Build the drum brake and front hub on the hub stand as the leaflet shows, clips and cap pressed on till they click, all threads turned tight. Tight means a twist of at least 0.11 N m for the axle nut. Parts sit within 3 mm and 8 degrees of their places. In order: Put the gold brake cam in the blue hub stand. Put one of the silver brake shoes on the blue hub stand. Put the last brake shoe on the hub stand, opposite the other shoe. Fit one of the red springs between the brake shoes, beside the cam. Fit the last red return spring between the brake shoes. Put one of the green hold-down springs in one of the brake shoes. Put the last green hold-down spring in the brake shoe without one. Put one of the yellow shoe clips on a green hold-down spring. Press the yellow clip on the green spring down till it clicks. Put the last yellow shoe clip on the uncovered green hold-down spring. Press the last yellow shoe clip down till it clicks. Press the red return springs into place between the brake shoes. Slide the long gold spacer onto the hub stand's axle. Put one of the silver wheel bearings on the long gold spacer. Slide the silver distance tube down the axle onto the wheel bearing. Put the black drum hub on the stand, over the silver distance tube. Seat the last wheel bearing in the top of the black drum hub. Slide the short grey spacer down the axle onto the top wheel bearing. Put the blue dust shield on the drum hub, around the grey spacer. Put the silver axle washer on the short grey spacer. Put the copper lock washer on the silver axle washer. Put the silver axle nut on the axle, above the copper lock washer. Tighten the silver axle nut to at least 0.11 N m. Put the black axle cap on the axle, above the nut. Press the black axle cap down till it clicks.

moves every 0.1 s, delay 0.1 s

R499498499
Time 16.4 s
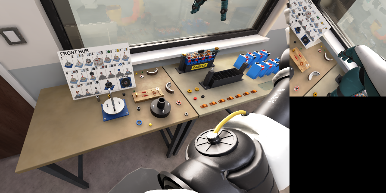C547 R557531385500600500434500575096t515488623i521606624m504606625r487607622l472604602e594537313 E459546

R499495499e500498501
R499489499e500491500
R499483499e501483499
R498482500e500482500
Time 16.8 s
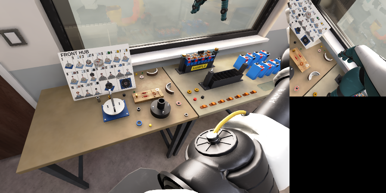C547 R556531384500600500434500575096t515488623i521606624m504606625r487607622l472604602e594537312 E459546

R497487501e500488501
R498495501e499497502
hold
hold
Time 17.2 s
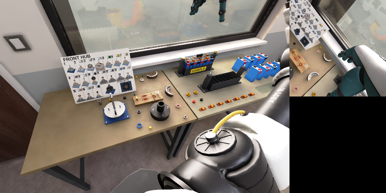C547 R556532386500600500434500575096t515488623i521606624m504606625r487607622l472604602e594536313 E459546

hold
hold
R497499499
R493504502500498500500
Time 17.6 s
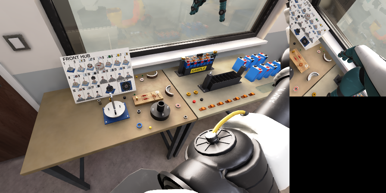C547 R556532385500600500434500575096t515488623i521606624m504606625r487607622l472604602e594536313 E459546

R485513507500494500500
R476524513499490501500
R467534516499487501500e489518516
R460543517499485502500e486523520
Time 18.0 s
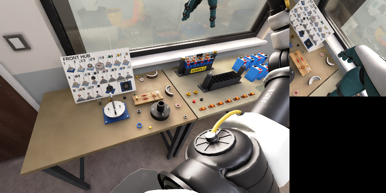C547 R549539389499600499427500568096t515488623i521606624m504606625r487607622l472604602e592540317 E459546

R453550515499483503500e483532522
R449555512499481504500e479538522
R447558508499481506500e478541519
R447559503499482507500e478542515
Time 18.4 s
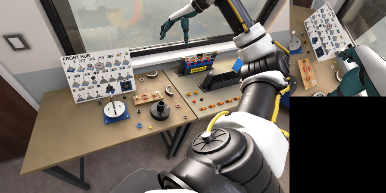C547 R527565395494600496410496544096t515488623i521606624m504606625r487607622l472604602e583557327 E459546

R449558498499484507500
R454551494499486507500
R460544491500488507500
R468535490500491506500
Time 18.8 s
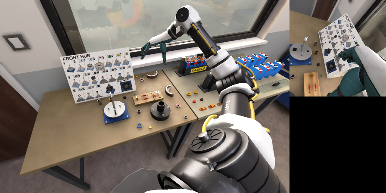C547 R509585394486599492404489526096t515488623i521606624m504606625r487607622l472604602e576571330 E459546

R476526491500493505500
R486514494500496504500
R494505497
hold
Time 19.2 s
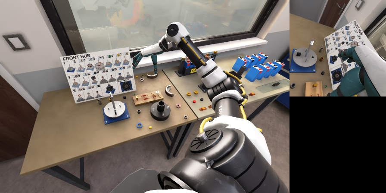C547 R500595391480598490403482518096t515488623i521606624m504606625r487607622l472604602e572579330 E459546

hold
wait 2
R499497498
R499496497
hold
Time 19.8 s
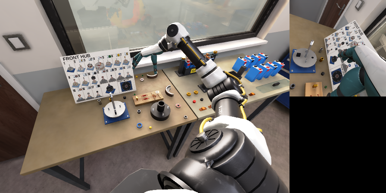C547 R500595391480598491403482518096t515488623i521606624m504606625r487607622l472604602e572580330 E459546

hold
hold
E510500
E531500
E552501
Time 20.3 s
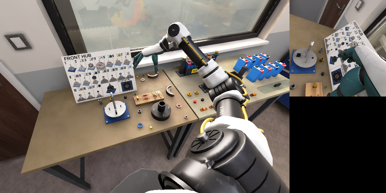C547 R503595391480598491404482520096t515488623i521606624m504606625r487607622l472604602e574579328 E460546

E557501
E542501
hold
hold
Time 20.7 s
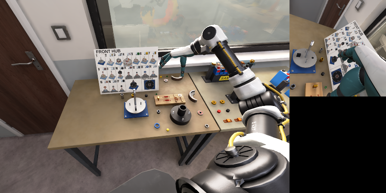C547 R537595387479598496410482540096t515488623i521606624m504606625r487607622l472604602e593579310 E472546

hold
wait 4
Ri499500500m500493500r500499500
Ri497500500m500467494r500480501l501492504
Ri495500500m501445473r501448487l503463506
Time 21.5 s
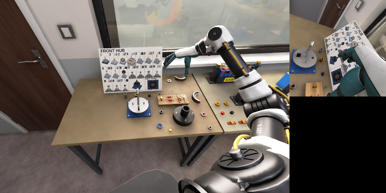C547 R539595386478598496411482541096t515488623i521606624m504605625r487606622l472604602e594579309 E473546

Ri495500500m502450457r502438457l507439486
Rm502473461r502459447l506447460
Rl504474456
Rm501497492r501499488l500497474
